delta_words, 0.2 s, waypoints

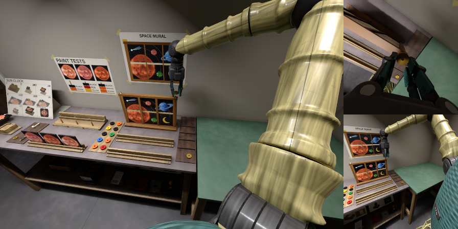R 27 373 717, 0 100 0, 99 0 12, 28. Base. Head -38 37. Camera 661, 0 60 80, 100 0 0

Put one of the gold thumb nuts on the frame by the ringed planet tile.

R right 0 tipaway 0 close 28 B500500500
